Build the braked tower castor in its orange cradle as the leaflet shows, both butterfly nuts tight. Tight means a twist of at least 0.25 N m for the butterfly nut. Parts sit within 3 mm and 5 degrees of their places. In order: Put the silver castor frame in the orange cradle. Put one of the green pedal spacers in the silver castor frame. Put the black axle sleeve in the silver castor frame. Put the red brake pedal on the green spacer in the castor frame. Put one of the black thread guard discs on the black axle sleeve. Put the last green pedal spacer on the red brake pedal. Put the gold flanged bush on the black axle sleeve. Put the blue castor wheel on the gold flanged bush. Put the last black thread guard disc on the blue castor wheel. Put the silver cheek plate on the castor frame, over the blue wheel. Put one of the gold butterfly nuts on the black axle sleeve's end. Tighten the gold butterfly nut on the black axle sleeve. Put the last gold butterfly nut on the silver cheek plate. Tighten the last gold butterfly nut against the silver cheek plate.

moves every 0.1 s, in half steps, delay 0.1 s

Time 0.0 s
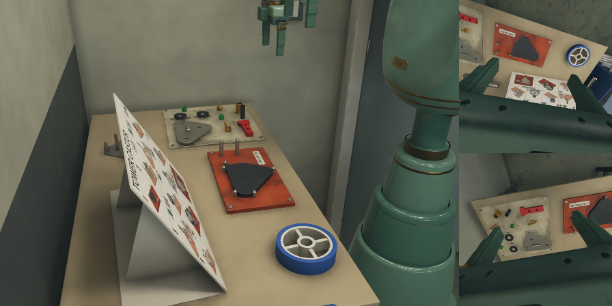C529 R532591573501600500526500403110e557523640 L537553497500600501526501403110e588507445

hold
R502502500 L502502500
R502512500e498510500 L502512500e502498500
R500524500e498522500 L500524500e502504500
R500534500e498534500 L500534498e500516500
R500542500e496536499 L498540500e500522498
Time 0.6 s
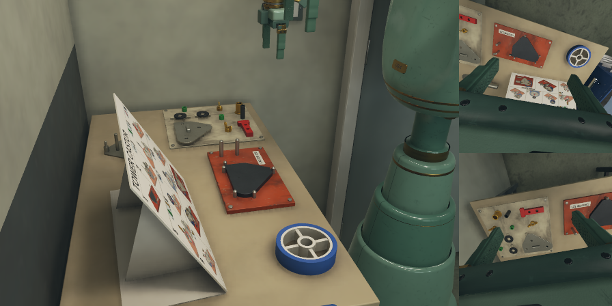C529 R532595574501600500526500403110e556527640 L537557497500600501526501403110e588508444

R502554500e496546499 L500552500e498534498
R500546500e496544499 L502548500e498534498
R500540500e496542501 L500542498e498532498
R502542500e496544501 L502542500e496534497
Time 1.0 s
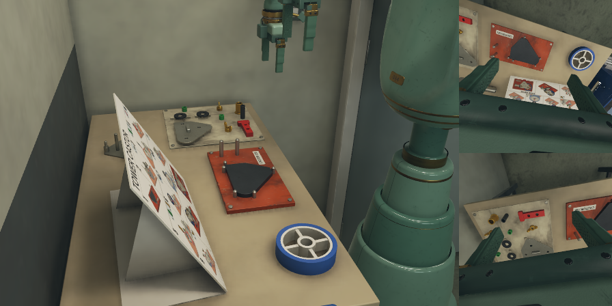C529 R532605574501600500526500403110e556535640 L537566497500600501526501403110e588513444

R502542500e496542501 L502540500e496534497
R500540500e496540501 L500540500e496534497
R500540500e494540501 L500540500e496534497
R500544500e494544501 L500544500e495538497
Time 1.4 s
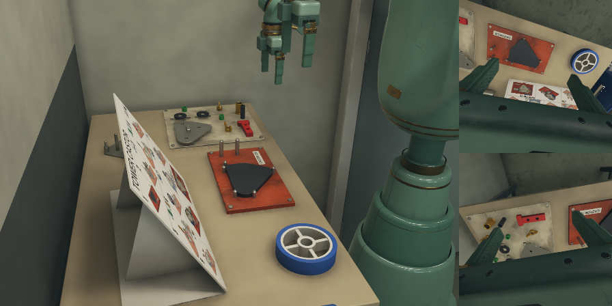C529 R532615574501600500526500403110e555546640 L537576497500600501526501403110e587523443

R502544500e494546501 L500544500e495538497
R502546500e494548501 L502546500e495538495
R500542500e494546501 L502542500e495536495
R500538500e494542501 L500538500e495534497
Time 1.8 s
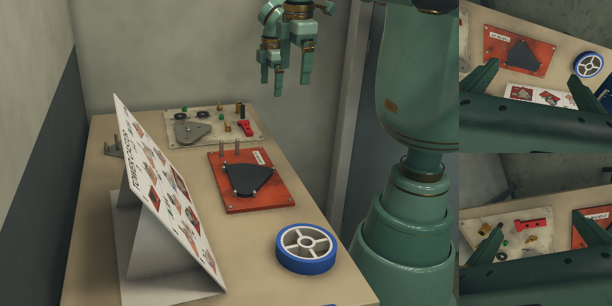C529 R532623574501600500526500403110e554553640 L537585497500600501526501403110e586529443

R502540500e494544501 L500540500e495534497
R497542504e493544503 L499540504e495534495
R499502504 L497498505
R499504504
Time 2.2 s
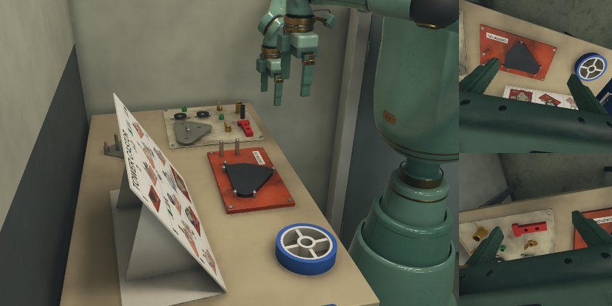C529 R532629573501600500526500403110e553559641 L538589496498600501526501403110e586532442

hold
hold
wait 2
E487499
E464498
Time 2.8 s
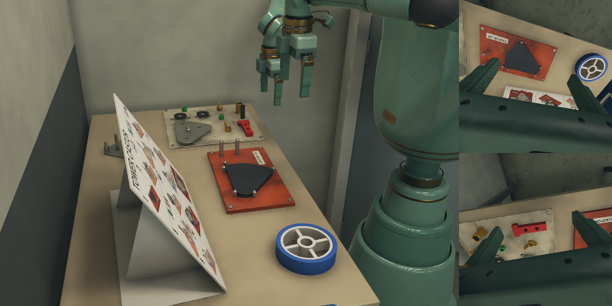C529 R532629573501600500526500403110e553559641 L537591496499600501526501403110e585533442

E441497
E436497
E452498
L500500504
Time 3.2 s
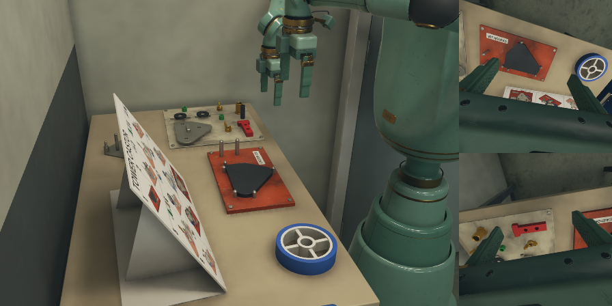C529 R532629573501600500526500403110e553559641 L537591496500600501526501403110e585533442

hold
hold
hold
hold
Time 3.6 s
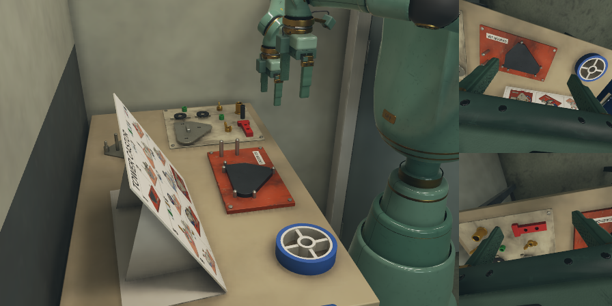C529 R532629573501600500526500403110e553559641 L537591496500600501526501403110e585533442

hold
B500501500
B502507505
B506518512
B509524516
R495500492
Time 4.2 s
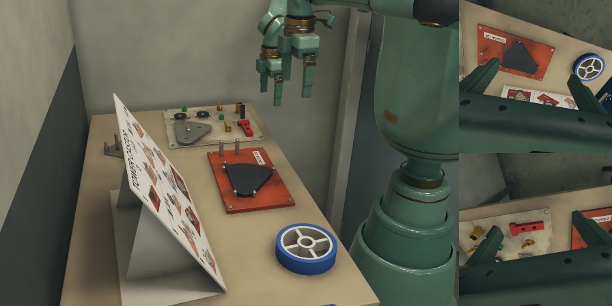C529 R532629569501600500527500404110e552559637 L538591492499600501527501404110e587533439

hold
hold
hold
hold
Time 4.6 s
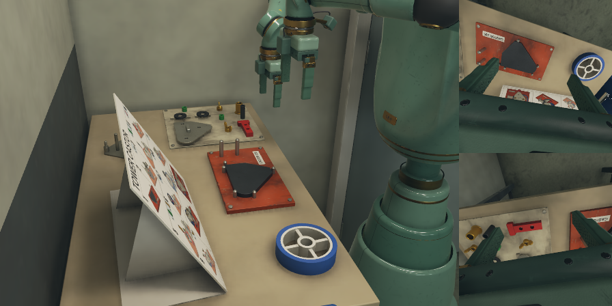C529 R531629570501600500527499404110e552559637 L538591493499600500527501404110e587533439

hold
hold
hold
hold
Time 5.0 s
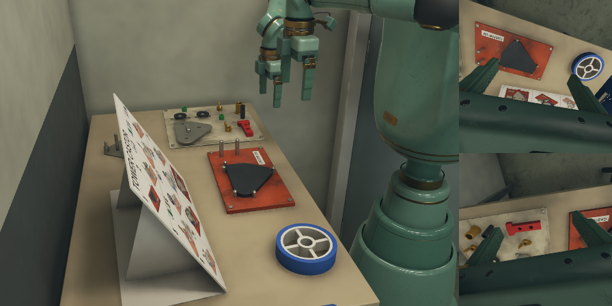C529 R531629569501600500527500404110e552559637 L537591493500600501527501404110e587533438

hold
hold
hold
hold
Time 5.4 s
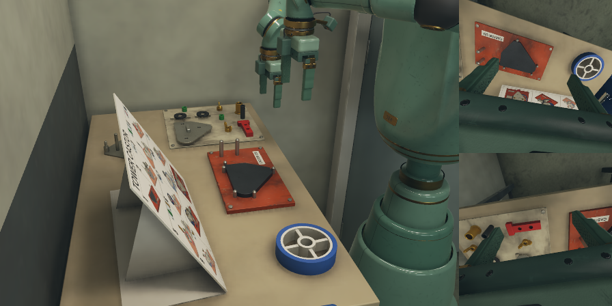C529 R531629569501600500527500404110e552559637 L537591492500600501527501404110e587533439

hold
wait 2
B501500501
B503501502
B507501504
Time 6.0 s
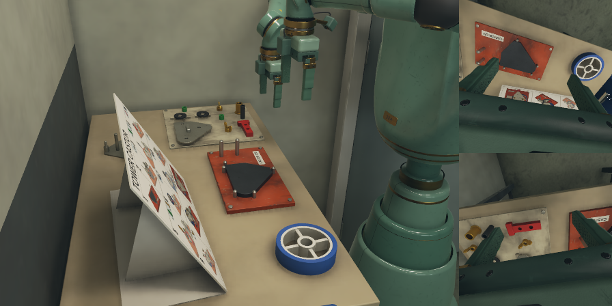C529 R531629569501600500527500404110e551559636 L537591492500600501527501404110e586533438

B510502507
B513502509
B515503510
B518503512
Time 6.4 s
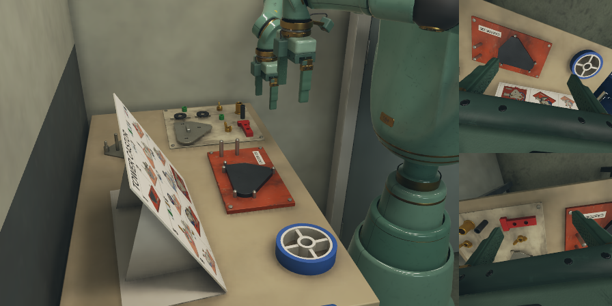C529 R527629565501600500529500404110e546559633 L535591489500600501529501404110e585533436

B520504514
B523504516
B525504516
B526505517
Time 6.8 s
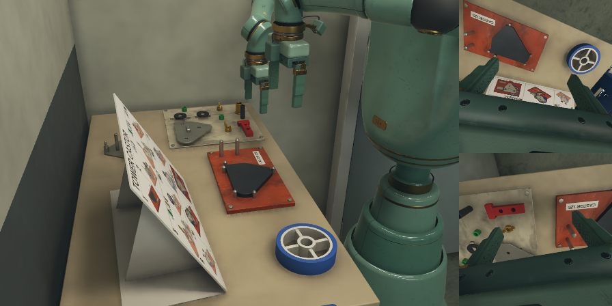C529 R518629557501600500533500405110e535559625 L529591480499600501533501406110e581533429

B526505518
B527505519
B527505519
B527505518
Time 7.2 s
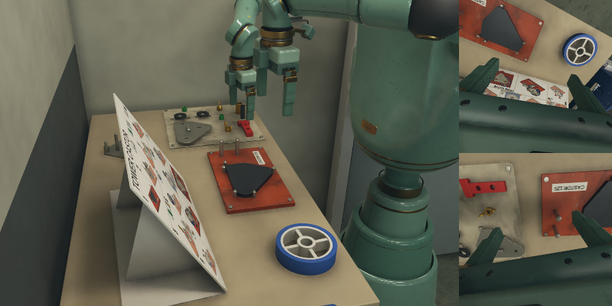C529 R506629543501600500538500408110e517559611 L522591468499600501539501408110e576533419

B527505518
B525505517
B524504516
B522504515
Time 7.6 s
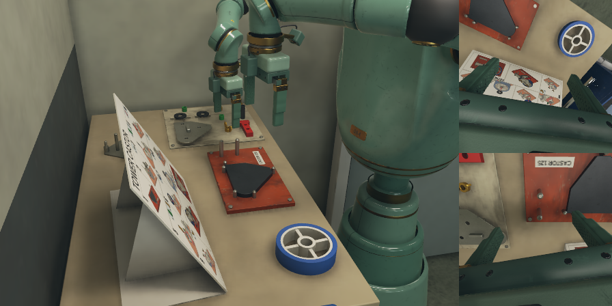C529 R497629532501600500542500409110e506559602 L516591457500600501543501410110e573533412

B520504514
B518503512
B515503510
B512502508
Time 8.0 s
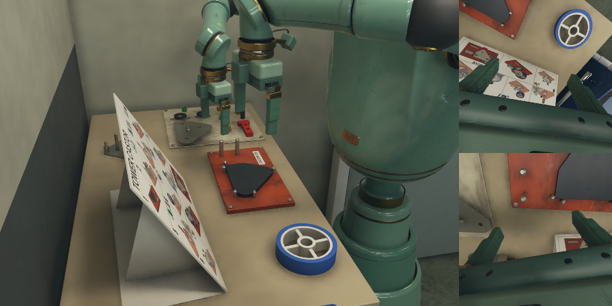C529 R489629521501600500546500411110e494559590 L511591447499600501547501412110e570533404

B510502507
B506501505
hold
hold
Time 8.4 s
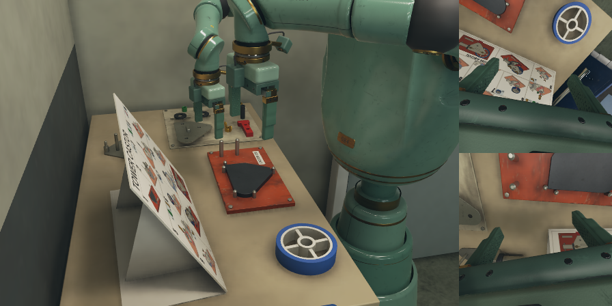C529 R486629517501600500548500412110e491559587 L509591443500600501548501412110e570533402

hold
hold
hold
R493498503500508500469 L513498480500494500500
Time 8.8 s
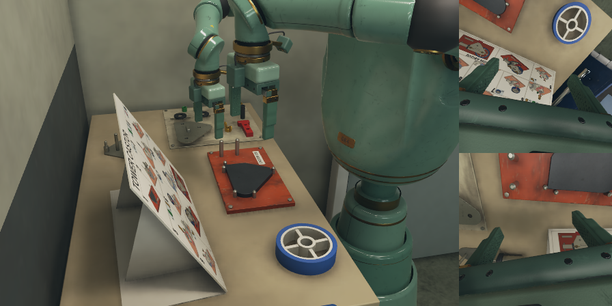C529 R486629517501600500548500412110e491559587 L510591444499600501548501412110e570533402

R485498508500516500500 L529496458500488500500
R476498510500522500500 L543496438500482500500
R470498511500530500500 L549496427500480500500
R463496514500534500500 L552498419500478500500
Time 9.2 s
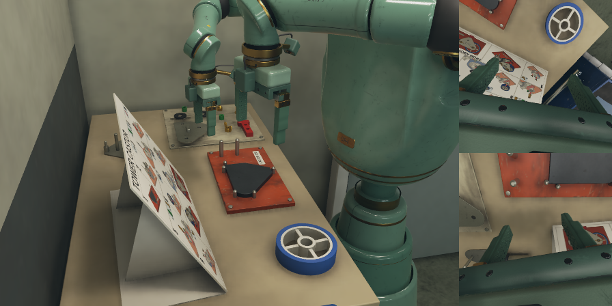C529 R483629518501600500539500408079e491559588 L515591436499600500555501417110e576533396

R461496516500536502500 L554500418500476498500
R461496516500538502500 L554502418500476498500
R461498516500538500500 L554506418498476498500
R461498516500538500500 L554514418498478498500
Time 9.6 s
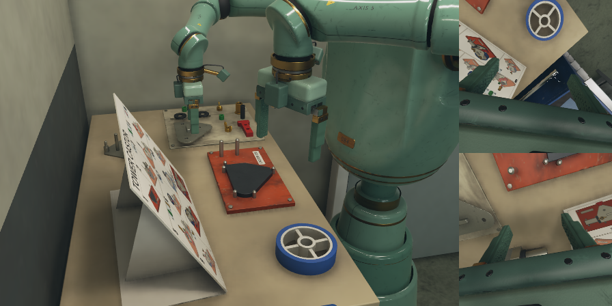C529 R475628521501600500513500401079e492560590 L526591419499600501568501427110e592533387

R459498516500536502500 L552524419500478498500
R461498516500536502500 L546536429500478498500
R461498516500538500500 L540546444498480500500
R461498516500538500500 L526552464498482500500
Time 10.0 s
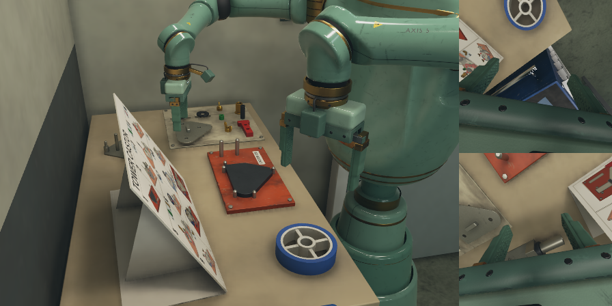C529 R466628524500600500486500401079e492560590 L536596402500600501579501439110e606538381

R461498516500536500500 L513548482500486500500
R461498516500536502500 L505530493
R461500516500538502500 L502510498498498500500
R461500516500538500500
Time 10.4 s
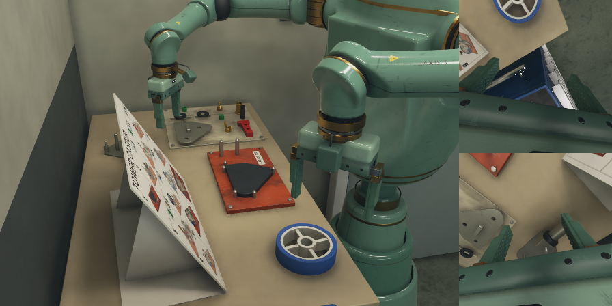C529 R457628528501600500459500409079e492561590 L540605396500600501585501447110e610543379

R461500516500536500500
R459500516500536502500
R461500516500538502500
R461500516500538500500
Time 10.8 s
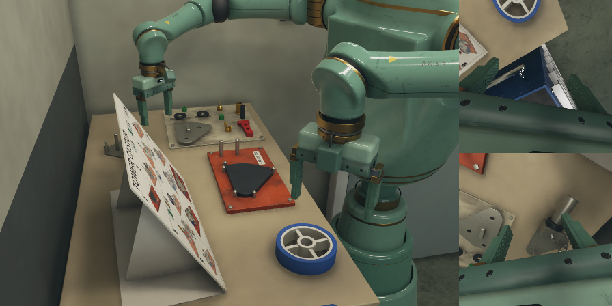C529 R449628531500600500436500423079e491562588 L540606396500600500585500448110e610543379

R461502514500536500500
R461502516500536502500
R461504516502536502500
R461506514502536500500
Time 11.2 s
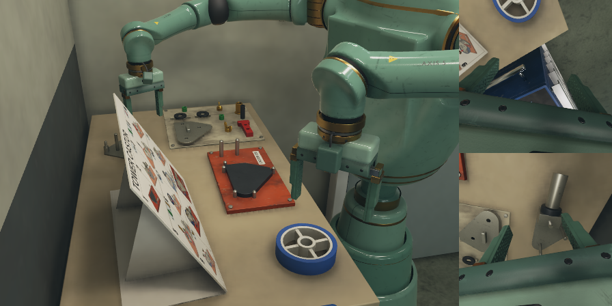C529 R440629534500600499417500444079e490563585 L540606396500600500585500448110e610543379

R463510514500536500500
R469512513500534502500
R476514510500528502500
R485516506500518502500
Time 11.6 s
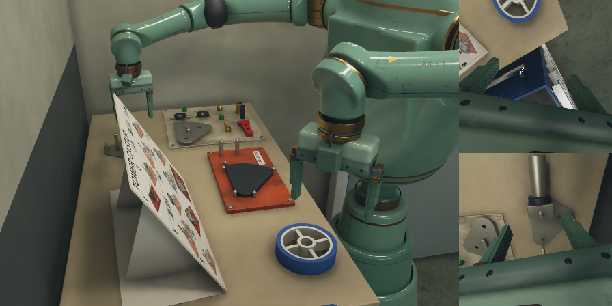C529 R432631537501600500405501468079e489564580 L540606396500600500585500448110e610543379

R495518503500512500500
R500512500
hold
hold
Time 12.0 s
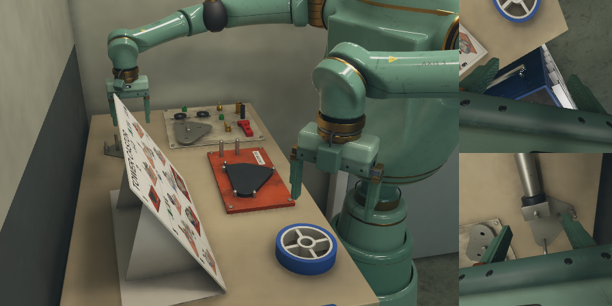C529 R430634538501600500402501478079e489566578 L540605397500600500585500448110e610543379

hold
hold
R500518502
R500540502
R500554502500502500500
